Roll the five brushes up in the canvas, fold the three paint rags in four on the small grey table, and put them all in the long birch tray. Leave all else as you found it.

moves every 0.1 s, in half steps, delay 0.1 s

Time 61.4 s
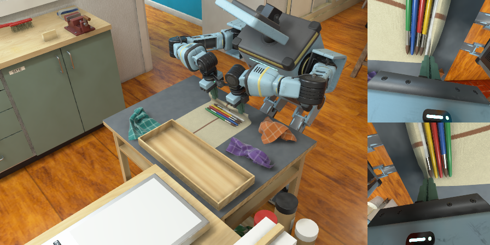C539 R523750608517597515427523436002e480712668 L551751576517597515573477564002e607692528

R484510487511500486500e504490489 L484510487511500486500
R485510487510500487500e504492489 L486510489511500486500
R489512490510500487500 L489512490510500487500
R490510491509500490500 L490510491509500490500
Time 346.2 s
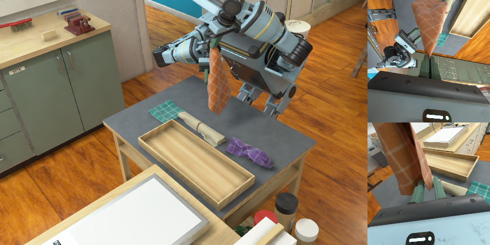C539 R516719593490534406401500510024e458729679 L520670581466590527427493432003e598669563

hold
hold
R498498501
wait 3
R500500500500500500497
hold
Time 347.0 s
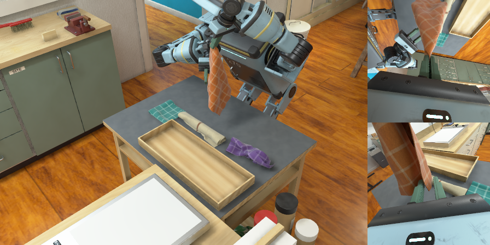C539 R516719593490534406401500510024e458728679 L520670581466590527427493432003e598669563

R500500500500500500497
hold
R500500500500500500497
hold
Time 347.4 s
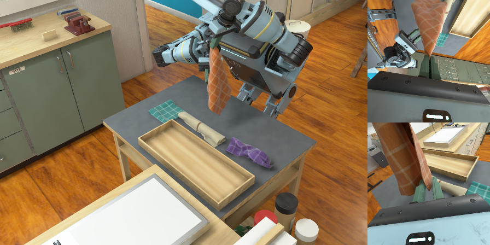C539 R516719593490534406401500510015e458728679 L520670581466590527427493432003e598669563

R500500500500500500497
hold
R500500500500500500497
hold
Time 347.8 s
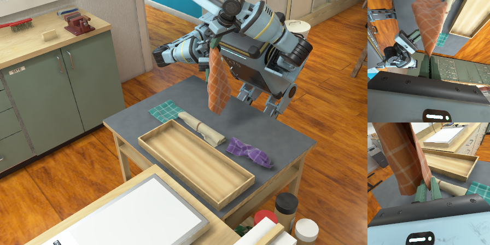C539 R516719593490534406401500510007e458728679 L520670581466590527427493432003e598669563

R500500500500500500497
hold
hold
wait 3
R494498507503498501500 L498500501498504501500
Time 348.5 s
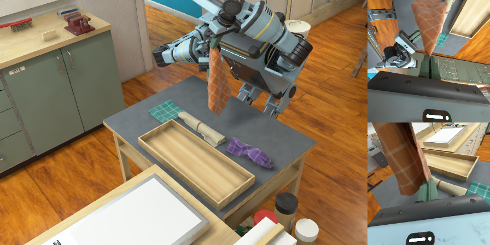C539 R516719593490534406401500510002e458728679 L520670581466590527427493432003e598669563

R489496514504496500500 L495502504498508501500
R482494519507494501500e483482525 L492504506498512501500
R478494520508492503500e476480535 L491504508498514501500
R474492525510492502500 L491502508496516502500
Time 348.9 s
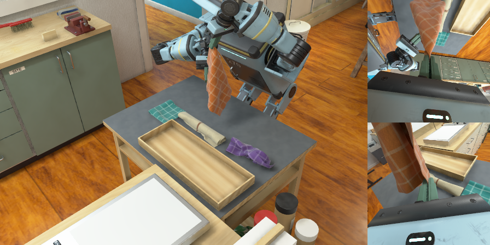C539 R513718596494538408400498506002e454726684 L519671582468590528422492438003e596669563

R471492528511492504500 L489504509496518502500
R471490528511490504500 L489506509499520503500
R471492528512490503500 L487506510499520503500
R470492526512490502500 L489504509496518502500
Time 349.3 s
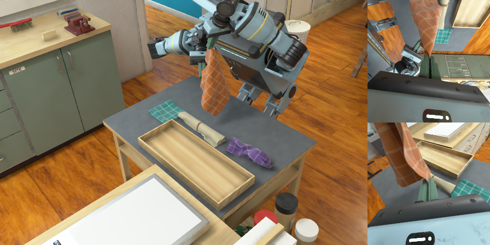C539 R507716601498545411400496500002e451723691 L517671584470590531415489449003e593670563

R472492525510490502500 L489504509496518502500
R474490526511492504500 L489504509496516502500
R475492524511492504500 L491506510498516501500
R477492523510492502500 L491506510499516503500
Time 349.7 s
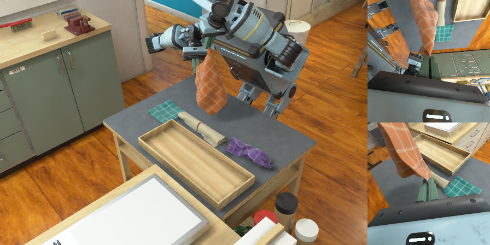C539 R501714607503552414400493493002e447720699 L514672586473591532409487460003e589670564

R477492523510492502500 L491506510499516503500
R477490523510492502500 L491506510496516502500
R477490523510492502500 L491506510496516502500
R477490523510492502500 L490506511498516501500
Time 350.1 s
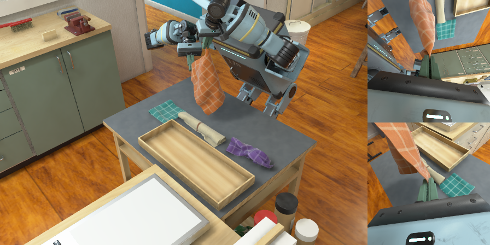C539 R495712613507558419401492485002e445717707 L512674589476591534405485473003e585671565

R477490523510492502500 L490506511498516501500
R477490523508492503500 L491506510496516502500
R480490524508492503500 L492506512497516503500
R480492524511492504500 L492506512499516503500
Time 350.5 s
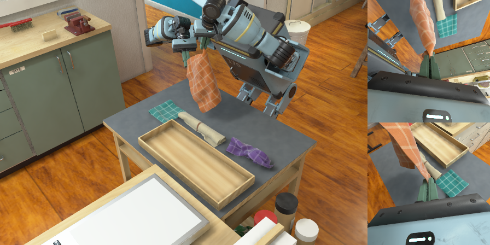C539 R491710617511563423403491479002e444716711 L510675591479592534403484484003e582671566

R480490524511492504500e498480520 L490508513498516501500
R480490524510492502500 L490508513496516502500
R481490526510492502500 L493506514496516502500
R483490525510492502500 L493506514498516501500
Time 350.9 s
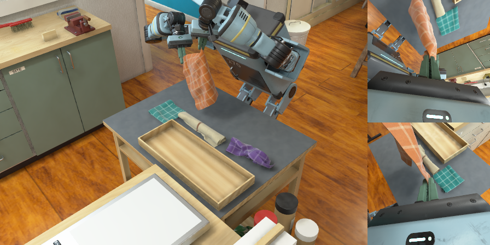C539 R487708622513569429404491473002e443713715 L508677593482592535402482496003e579672567

R482488523510492502500 L493508514498516501500
R482490523510492502500 L493508514497516503500
R480488524509492505500 L493508514497516503500
R480488524509492505500 L493508514498516501500
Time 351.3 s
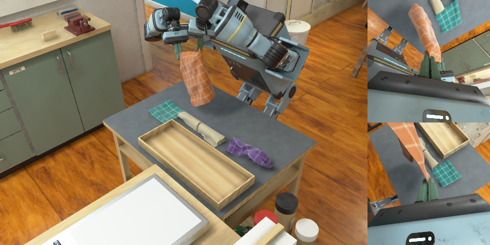C539 R483706628516574435406491466002e443711718 L507678596485592535402481509003e576672568

R482490523510492502500 L492508517498516501500
R483490525510492502500 L492508517498516501500
R483488525510492502500 L494508516496516502500
R484488524510492502500 L495508518497516503500
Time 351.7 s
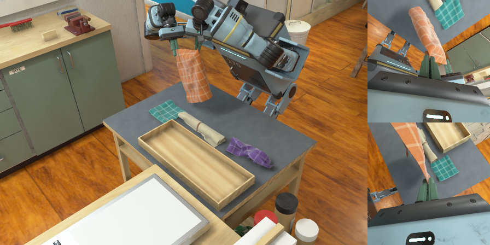C539 R479703633518579441409491460002e443709720 L505680600489593535404481521003e573673569

R484488524510492502500 L495508518499516503500
R484488524510492502500 L495508518498516501500
R485488526511492504500 L495510518498516501500
R485488526509492505500 L495510518496516502500
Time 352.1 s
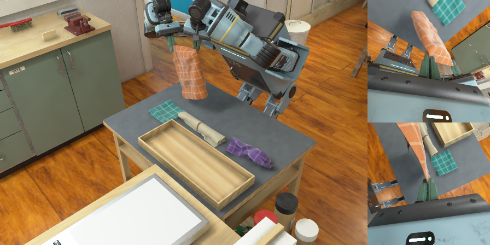C539 R475700639520584449412492453002e443706721 L503682604492593535408479534003e569674571

R484488524510492502500 L495510518496516502500
R484488524510492502500 L493508518498516501500
R485486526510492502500e502484506 L493508518498516501500
R485486526511492504500e504474514 L494510520497516503500
